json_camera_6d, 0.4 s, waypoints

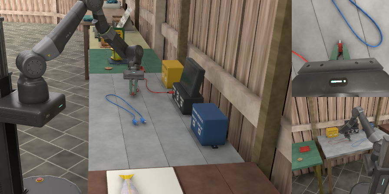R -70 -25 1862, -5 100 -9, -100 -5 4, 13. Base. Camera 679, 3 -93 -36
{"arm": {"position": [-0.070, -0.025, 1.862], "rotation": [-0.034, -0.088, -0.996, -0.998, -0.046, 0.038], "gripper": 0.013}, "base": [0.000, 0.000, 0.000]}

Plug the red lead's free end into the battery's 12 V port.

{"arm": {"position": [-0.050, -0.091, 1.872], "rotation": [0.209, -0.083, -0.974, -0.976, 0.050, -0.213], "gripper": 0.000}, "base": [0.000, 0.000, 0.000]}
